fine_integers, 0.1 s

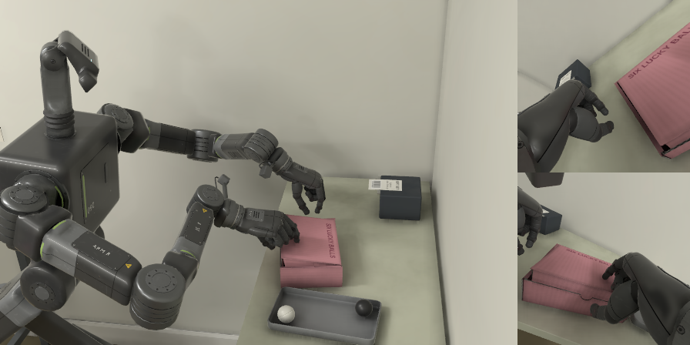R 517 69 876, 36 27 -89, 93 -2 37, 32, tips 15 14 124, 15 80 125, 6 44 75, -10 40 66, -21 39 60. L 564 257 858, 14 1 -99, -99 -7 -14, 4, tips 15 -33 125, 16 -60 126, 7 -44 74, -10 -40 66, -21 -39 60. Base. Camera 746 -1181 1727, -19 87 -46, 98 19 -5
51710,6948,87584,20791,21414,7016,3233,1466,1440,12406,1511,7966,12523,616,4380,7456,-998,4001,6645,-2139,3873,5993,56373,25748,85824,-22256,20687,-1486,420,1535,-3278,12468,1551,-6029,12554,670,-4369,7415,-995,-3986,6575,-2108,-3948,5974,0,0,0

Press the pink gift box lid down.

51545,6937,87061,20796,21430,6980,3200,1472,1445,12407,1517,7928,12525,607,4379,7391,-1015,3996,6565,-2136,3867,5963,56343,25723,85857,-22255,20689,-1489,361,1528,-3283,12470,1549,-6015,12552,667,-4368,7423,-998,-3981,6521,-2078,-3949,5993,9,0,2
